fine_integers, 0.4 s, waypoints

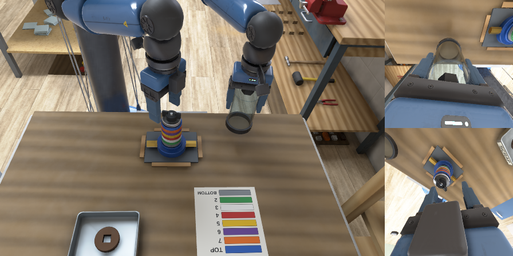R 565 -107 190, 0 0 -100, 29 -96 0, 62. L 629 109 132, 0 0 -100, -71 -70 0, 72. Base. Camera 950 -356 653, -49 43 -76, 61 79 6
56453,-10697,18961,31074,4553,71,6186,62896,10860,13232,-28988,12111,11,7247,0,0,0

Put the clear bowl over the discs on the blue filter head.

58916,-26897,18274,31077,4545,59,6186,58878,-837,23779,-29069,11994,118,6071,-1,1,2
